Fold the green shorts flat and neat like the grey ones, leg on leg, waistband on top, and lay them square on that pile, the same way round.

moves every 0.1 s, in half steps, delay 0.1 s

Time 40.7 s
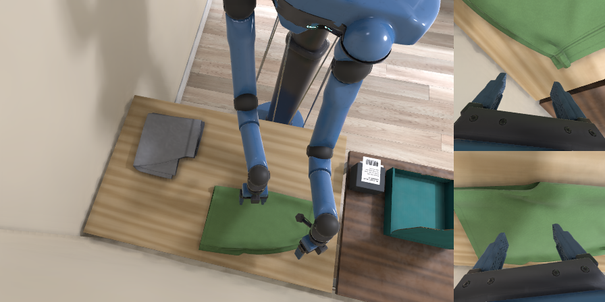C571 R520803293495597477600506502080e513757386 L572794245493594467588521542080e586769338

L501500502
hold
hold
hold
hold
R509510507506508498500
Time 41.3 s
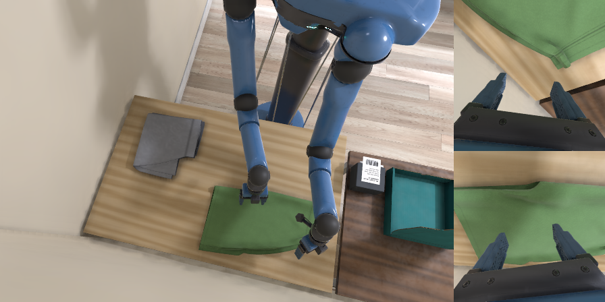C571 R520803293495597476600506502080e513757385 L572794245493594467589521541080e586769338

R518520514513514495500
R523524515515516494500
R523524515515516494500
R524524516515516494500
R523522515515516494500
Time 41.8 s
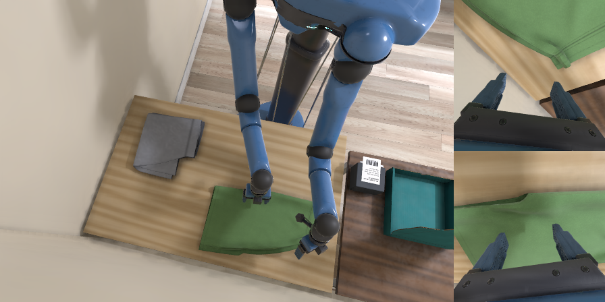C571 R524808296496599487600502491080e515754383 L572794245493594467589521541080e586769338

R523524515515516494500
R521524515513514495500
R513526510507510497500
R505528502
R502524499500500500500
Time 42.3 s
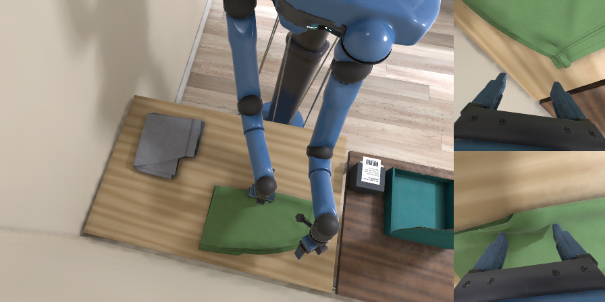C571 R530815300500600500597500477080e517750379 L572794245493594467589521541080e586769338

R500518500
R498512501
R500510500
hold
R501504502
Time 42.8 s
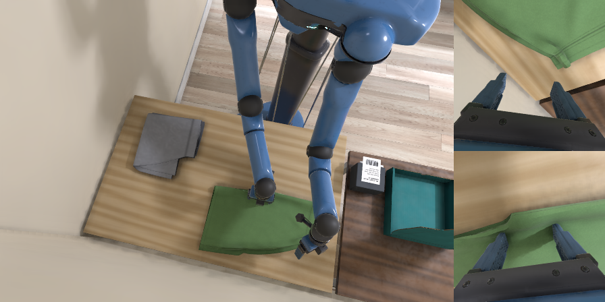C571 R530820299500600500597500477080e517748378 L572794245493594467589521541080e586769338

hold
hold
R501502502502500499493
R501504502
hold
R501502502500500500504
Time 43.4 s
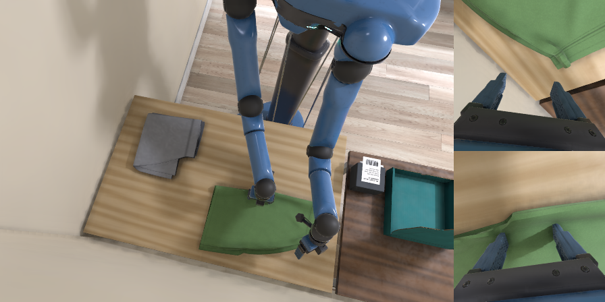C571 R530820300500600500597500478080e517748377 L572794245493594467589521541080e586769338

hold
hold
R500502500500500500493
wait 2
R501502502499500498504
hold
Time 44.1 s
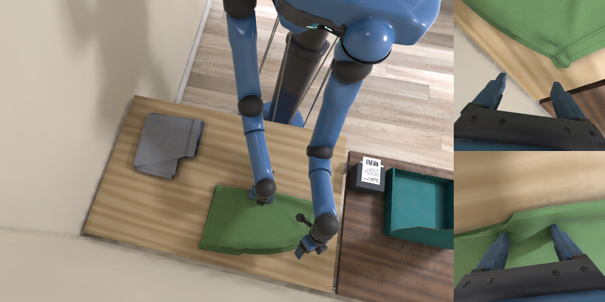C571 R530820300500600500597500478068e517748377 L572794245493594467589521541080e586769338

R499502503500500500500
hold
R501502502500500500493
hold
hold
hold
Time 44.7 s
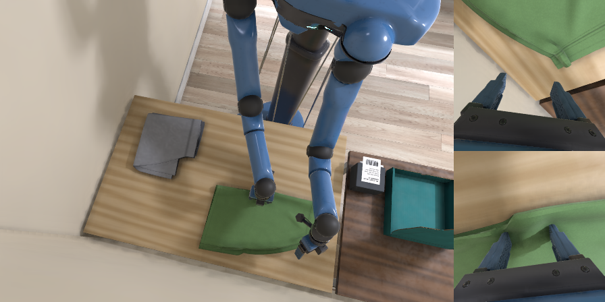C571 R530820300500600500597500478067e517748378 L572794245493594467589521541080e586769338

hold
hold
R498504501500500500494
hold
R501502502
hold
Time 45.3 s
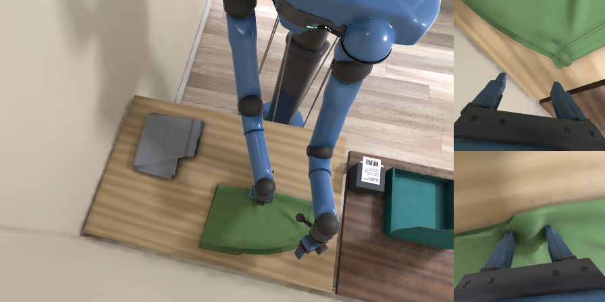C571 R530820300500600499597500478056e517748378 L572794245493594467589521541080e586769338

R499502503502500499493
hold
hold
hold
R500502500500500500494
hold
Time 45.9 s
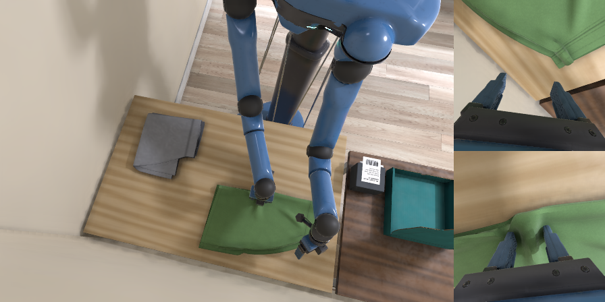C571 R530820300500600500597500478049e517748378 L572794245493594467589521541080e586769338

hold
hold
R501502502500500500494
hold
hold
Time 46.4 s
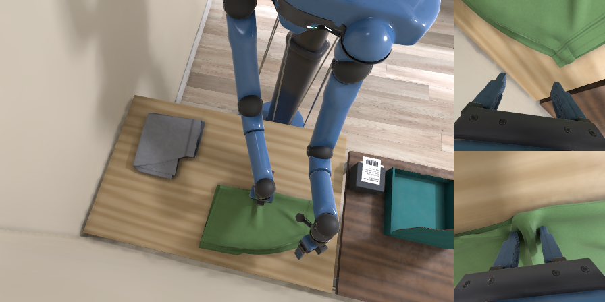C571 R530820300500600500597500477038e517748377 L572794245493594467589521541080e586769338

hold
R499502503500500500493
hold
hold
hold
R501504502500500500494
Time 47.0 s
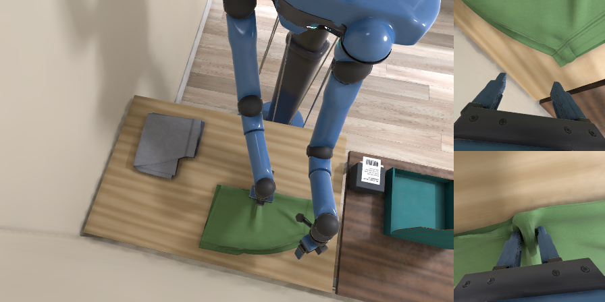C571 R530820300500600500597500477031e517749378 L572794245493594467589521541080e586769338

hold
R499502503
hold
R498504501503500501493
hold
R501502502500500500500
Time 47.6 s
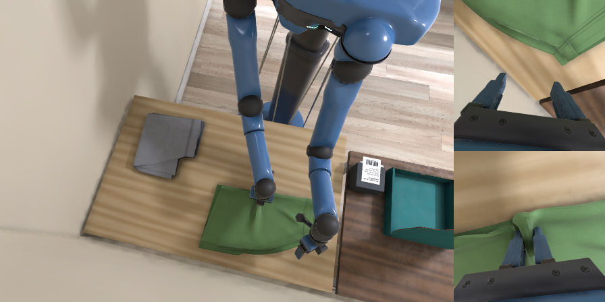C571 R530820300500600500597500477019e517748377 L572794245493594467589521541080e586769338

hold
R500502500500500500494
hold
hold
hold
R499502503500500500494
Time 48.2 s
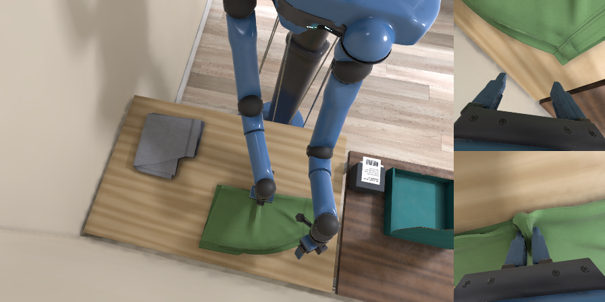C571 R530820300500600500597500477015e517748377 L572794245493594467589521541080e586769338

hold
hold
hold
R498502501500500500493
hold
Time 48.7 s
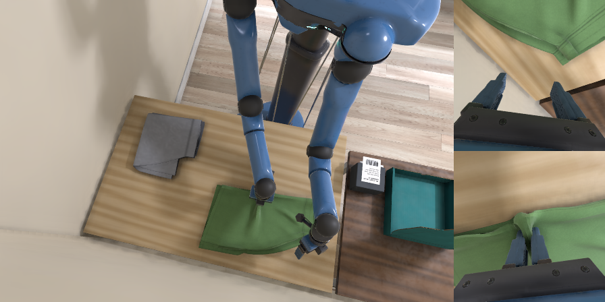C571 R530820300500600500597500477012e517748378 L572794245493594467589521541080e586769338

hold
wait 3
R500498500496500495500 L486504503502506499500
R501492502490500491500 L470510505505512496500
R499494503485500484500 L457514506507514495500
R498496501484502481500 L452514508509516494500
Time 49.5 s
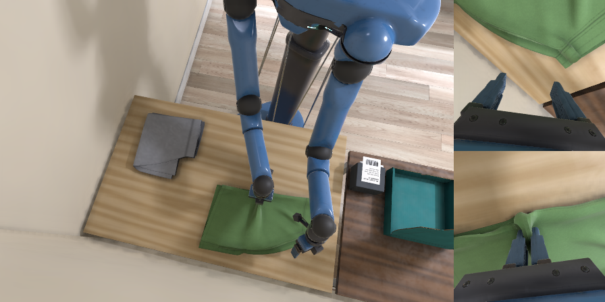C571 R530819300505600495597494478012e516752380 L567795245493595469591519537080e585769337

R500496500481504479500 L446516510509520494500
R502496499481504479500 L442518512509522494500
R501496502481504479500 L442520512510522494500
R502494499481502479500 L440520511511524496500
R500494500481502479500 L435520510511524496500
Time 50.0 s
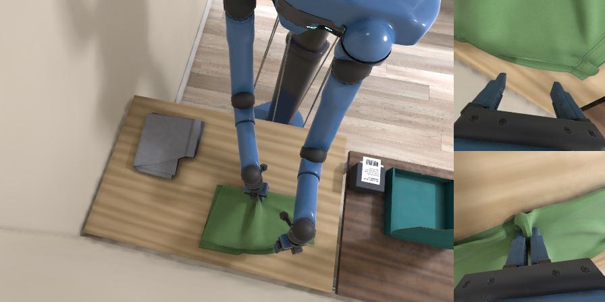C571 R530818300523594477593471478012e511762392 L552801248493598480598511519080e579766334

R500494500484504481500 L433520511510524494500
R501498502489502489500 L436520512510524494500
L438520512510524494500
L440518511509522494500
R500500500 L443516509509522494500
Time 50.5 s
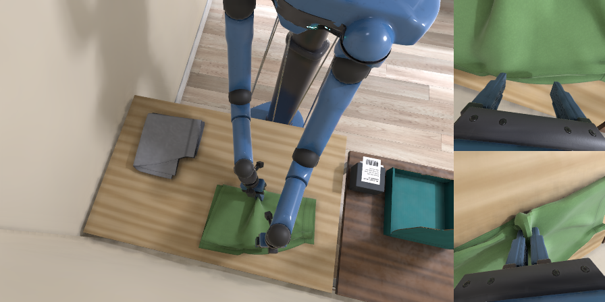C571 R530817300533589467589460480012e508767399 L534807251496600491600504497080e570761329

L448516510509520494500
L452514508507518497500
L460512507507516497500
L468512506506514498500
L482524503
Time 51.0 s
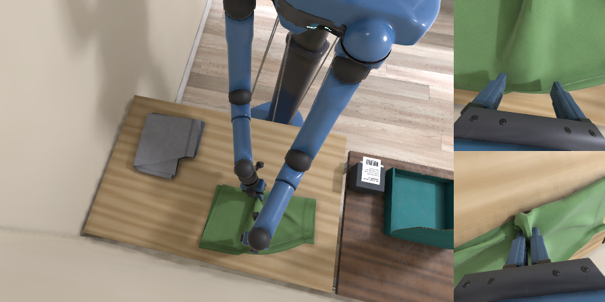C571 R530817300533589467589460480012e508767399 L521811254500600499598500479080e561753324

L494536502
L498534501500500500500
L500526500
L500518500
L501514502
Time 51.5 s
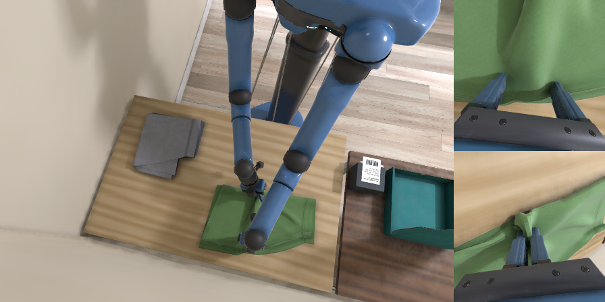C571 R530817300533589467589460480012e508767399 L519819254500600500597500477080e559751323

hold
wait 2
L500504500500500500493
hold
hold
L500504500500500500504
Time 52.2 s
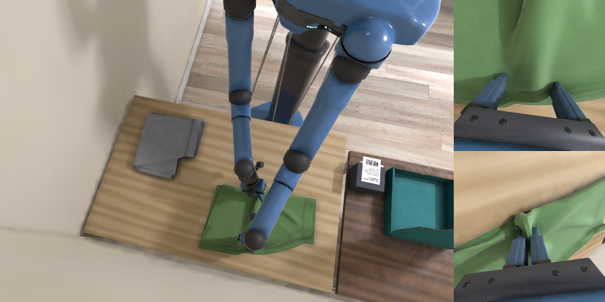C571 R530817300533589467589460480012e508767399 L519820254500600500597500478074e559751323

hold
hold
L503504501500500500494
hold
hold
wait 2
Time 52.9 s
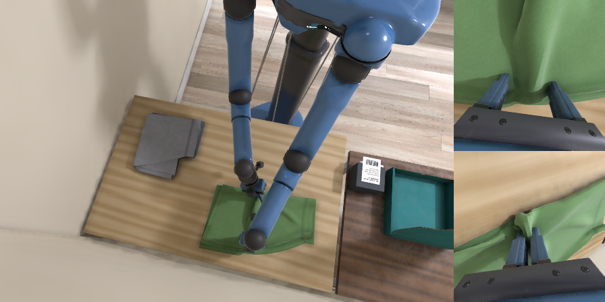C571 R530817300533589467589460480012e508767399 L519820254500600499597500478068e559751323

hold
L500504500502500499494
hold
hold
hold
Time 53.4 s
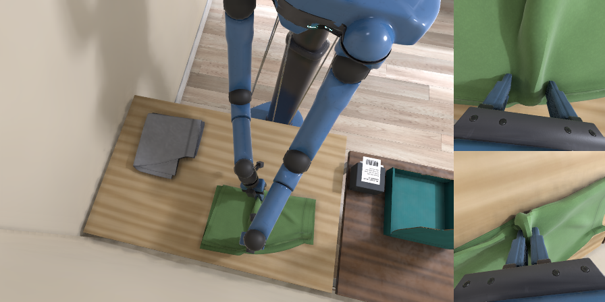C571 R530817300533589467589460480012e508767399 L519820254500600500597500478062e559750322

L501504502500500500493
hold
hold
hold
L501504502500500500494
hold
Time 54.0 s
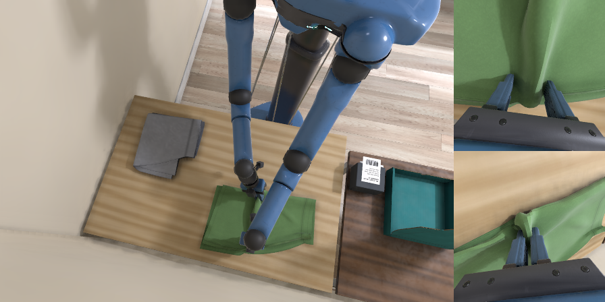C571 R530817300533589467589460480012e508767399 L519820254500600500597500478056e559750323

hold
hold
L503504501500500500493
hold
hold
hold
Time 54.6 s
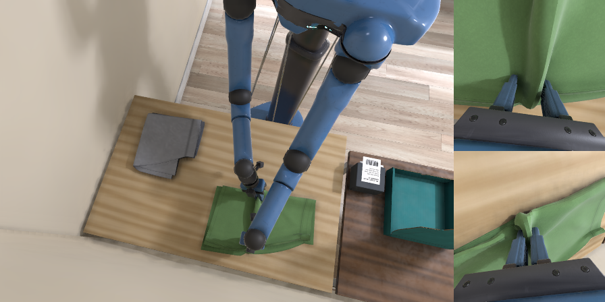C571 R530817300533589467589460480012e508767399 L519820254500600500597500477043e559751323

L500504500502500499494
hold
hold
hold
L501504502500500500494
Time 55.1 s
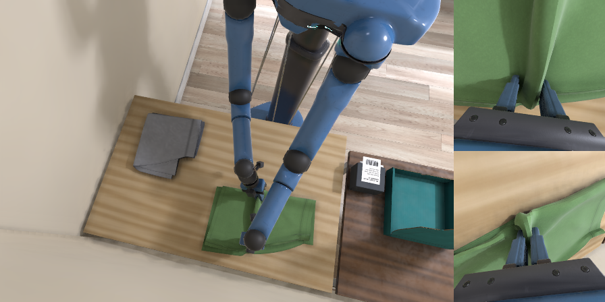C571 R530817300533589467589460480012e508767399 L519820254500600500597500478038e559750322

hold
hold
hold
L503504501500500500493
hold
hold
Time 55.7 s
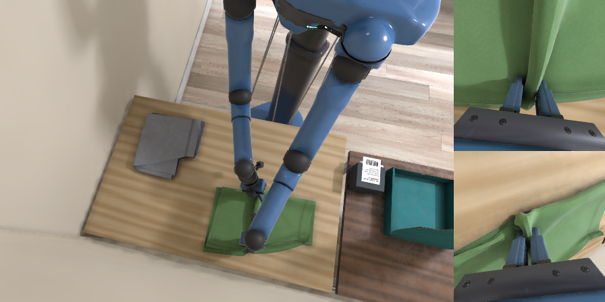C571 R530817300533589467589460480012e508767399 L519820254500600500597500477026e559751323

hold
L500504500500500500494
hold
hold
hold
L501504502500500500493
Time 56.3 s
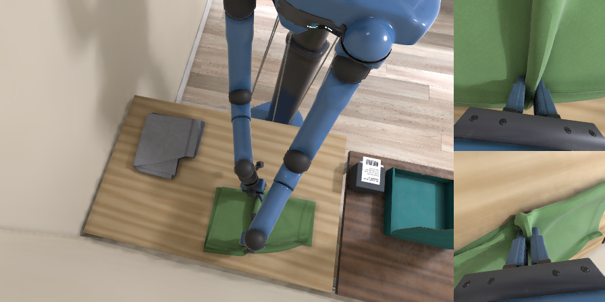C571 R530817300533589467589460480012e508767399 L519820254500600500597500477020e559751323

hold
hold
hold
L501504502502500499492
hold
hold
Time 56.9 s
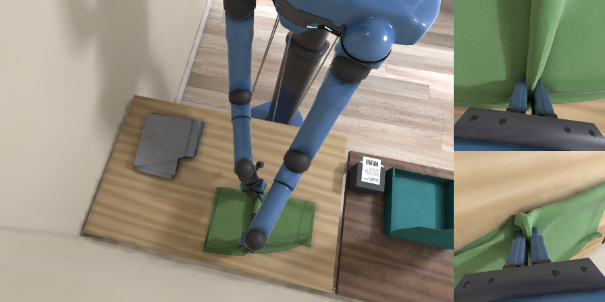C571 R530817300533589467589460480012e508767399 L519820254500600500597500477015e559751323

L500504500
L500504500500500500493
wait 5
R500496500 L501500502
R500482500e499482498 L501488502e500484500
R500466500e499464498 L500470500e500462500
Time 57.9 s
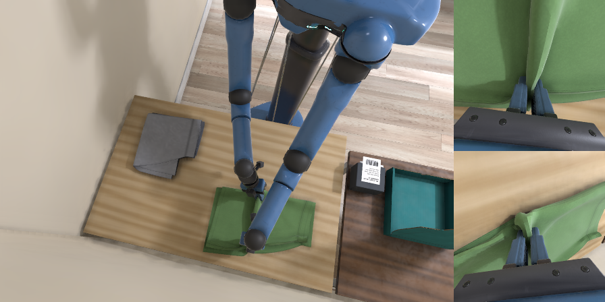C571 R530816300533589467589460480012e508767399 L520820254500600500597500477014e559751323

R500454500e499454498 L500452500e500454500
R501450502e499456498 L501448502e501458502
R501452502e499458498 L501452502e500458500
R500462500e500458500 L500462500e497458499
R500478500e500468500 L500478500e497466499
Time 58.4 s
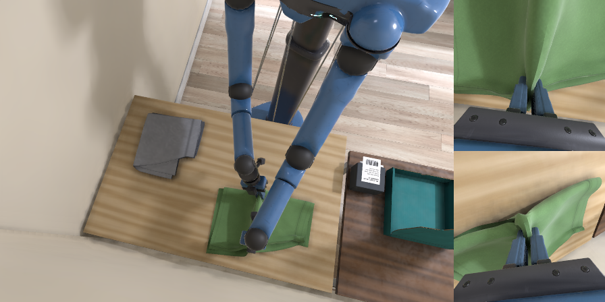C571 R530804300533589467589460480012e508756399 L520807254500600500597500477014e559740323

hold
hold
hold
hold
hold
L500496500
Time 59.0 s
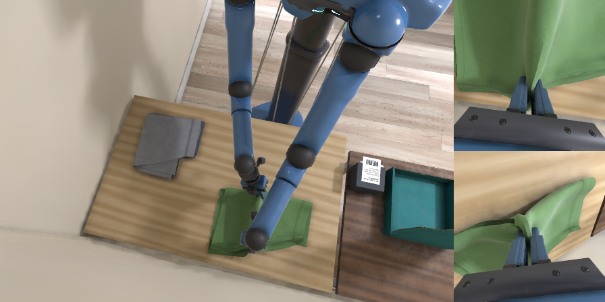C571 R530802300533589467589460480012e508752399 L520806254500600500597500477014e559736323

R500492500e499492498 L500490500e500492500
R500480500e499480498 L500480500e500480500
R500466500e500466500 L500466500e500466500
R501454502e500460500 L501454502e500460500
R501444502e500458500 L501444502e501460502
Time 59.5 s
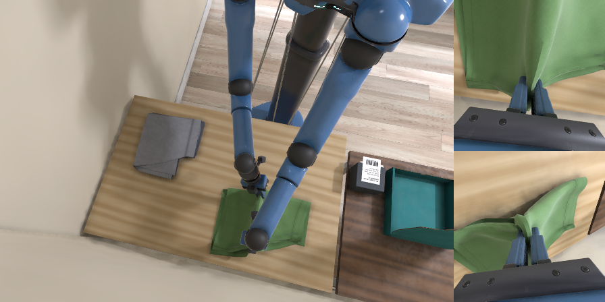C571 R530797299533589467589460480012e508748399 L519800254500600500597500477013e559731323

R501448502e500460500 L501448502499500498494e501460502
R501456502e500460500 L500456500500500500494e498460501
R500460500e500460500 L500460500500500500495e500460500
R500460500e500460500 L500460500e500458500
R501460502e500458500 L500460500e500458500
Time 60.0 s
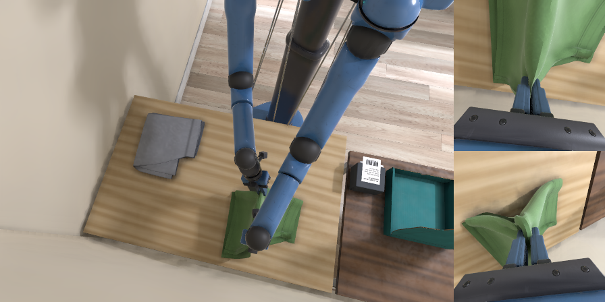C571 R530784299533589467589460480012e508736398 L520787254500600500597500477008e559720323

R501460502e500458500 L500458500e500458500
R501456502e500458500 L500456500e500458500
R501456502e500458500 L500458500e500458500
R501460502e500458500 L500460500e500458500
R500468500e500460500 L500466500e500458500
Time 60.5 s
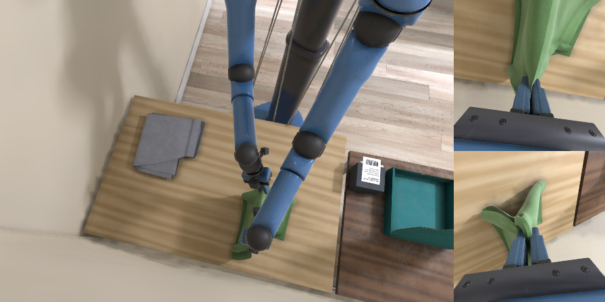C571 R530772299533589467589460480012e508725398 L519776254500600500597500477008e559709323

R498478501e500468500 L500478500e499466498
hold
R501498502
hold
L500496500
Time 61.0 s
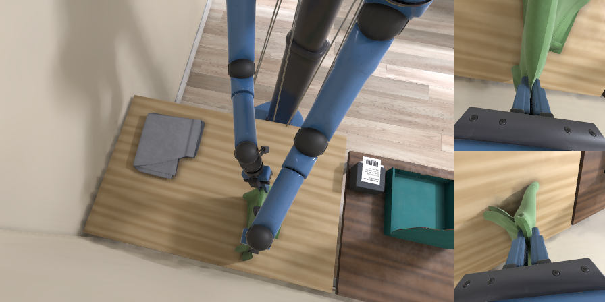C571 R530769300533589467589460480012e508718399 L519772254500600500597500477008e559702322

hold
hold
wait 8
L500498500500500500515
L500500500499500503527
L500502500
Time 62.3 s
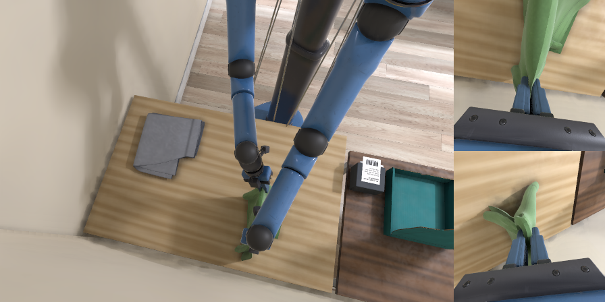C571 R530769299533589467589460480012e508718399 L519772254500600500597500477008e559702322

L501506502500498500532
L498512501
L499520503
L501522504
L501524504
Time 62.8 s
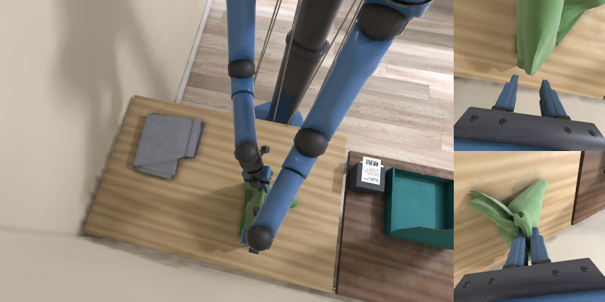C571 R530769300533589468589460480012e508718399 L519776254500600500598500478040e558701322

L502526506
L500524506
L500524504
L501520502
L501516502
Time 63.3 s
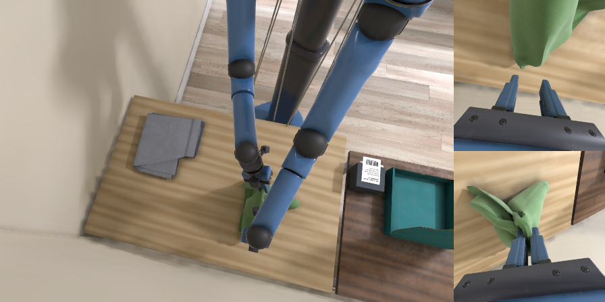C571 R530769300533589467589460480012e508718399 L520783255500600500598500478040e558700321

L501514504
hold
hold
L500498500
hold
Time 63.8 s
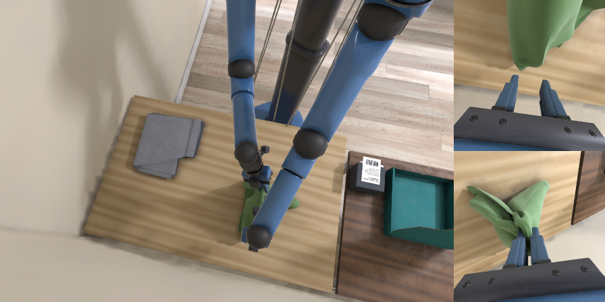C571 R530769300533589467589460480012e508718399 L520786255500600500598500478040e557699321

hold
hold
hold
hold
hold
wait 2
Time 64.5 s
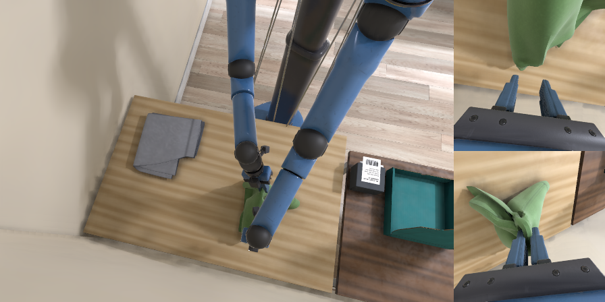C571 R530769300533589467589460480012e508718399 L520786255500600500598500478040e557699321

hold
hold
R500498500497502493500 L503498507504500499509
R500498500492504486500 L506496515508500499519
R499498503491504482500 L507496519508500499500
R499498503491504482500 L508496520507502497522
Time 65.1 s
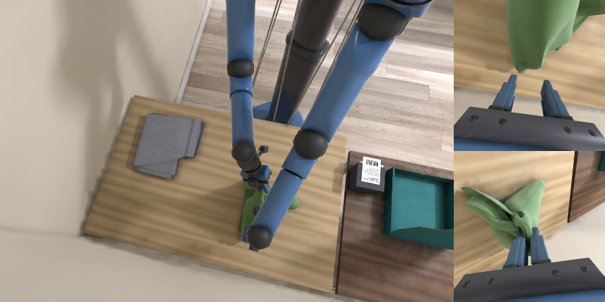C571 R531769299538585464586453480012e507719400 L521785257500600504598501478052e557699320

R501498502491504482500 L507496519509502496500
R500498500491504482500 L507496519510500498509
R499498498491504482500 L507496519508500499500
R500498500492502484500 L507498519508500499509
R501498502490504485500 L507496517510500498500
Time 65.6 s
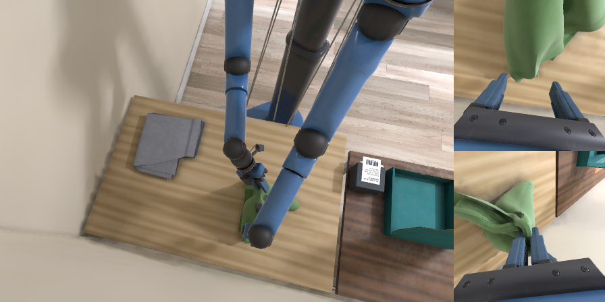C571 R530769299550574456576438481012e504722405 L523785262502599512597500477083e558701322

R501498502489504483500 L507494519509500496509
R501498502491504482500 L507496519507500497500
R498498501492504484500 L507498519508500499500
R498498501494502490500
L501498504502500499500
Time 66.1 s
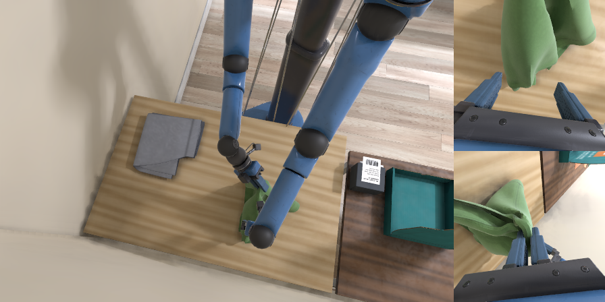C571 R530769300558562448565426484012e503724409 L524784267504598519597500478094e559701322

hold
L500498500
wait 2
R501498502
hold
R501498502
hold
R501498502
hold
L496498506
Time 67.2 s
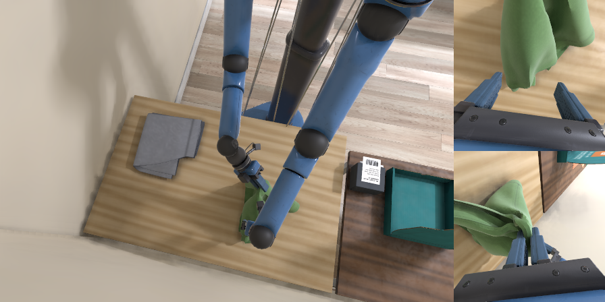C571 R530769300559562448565425485012e503724410 L524784267504598520597500478094e559701322

L490500513
L485500517
L482500520
L487498516
hold
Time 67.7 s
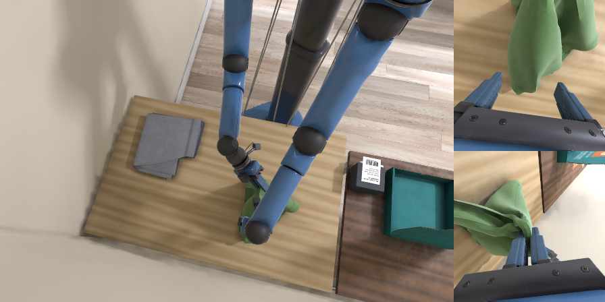C571 R530769300559562448565425485012e503724410 L521784270504598520597500477094e558703324

L498500501
hold
hold
hold
R501496502 L501502502
Re500512500 L501510502e500512500
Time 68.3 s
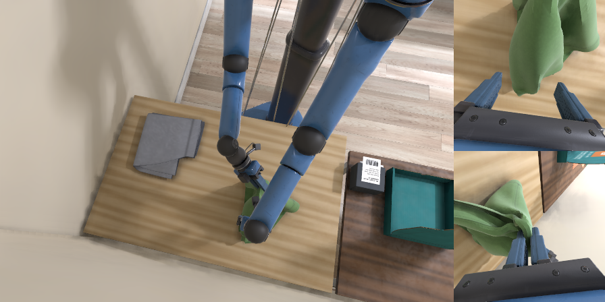C571 R530769300559562448565425485012e503724410 L521784271504598520597500478094e558704325

Re500524500 L501520502e500522500
Re500532500 L500526500e500530500
Re500534500 L500530500e500534500
Re499536498 L500534500e500536500
Re499538498 L500536500e499536498
